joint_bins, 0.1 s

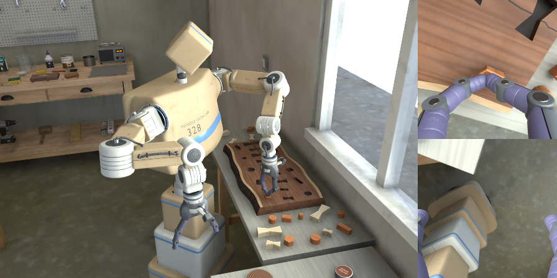R joints 115 67 -113 123 -84 7 -95, 301 -402 167, 0 0 -100, -50 -87 0, 126, tips 0 -74 146, 0 74 147. L joints 99 -3 -122 90 -57 8 -21, 360 67 65, 1 -1 -100, 91 -41 1, 0, tips 0 4 144, 0 -7 145. Torso joints 590. Base. Camera 840 -1201 996, -46 77 -45, 87 50 -4

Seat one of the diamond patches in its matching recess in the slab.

127 128 128 129 129 127 128 255 128 128 128 128 128 128 134 130 129 135 128 130 132 29 128 142 130 128 113 131 129 128 128 128
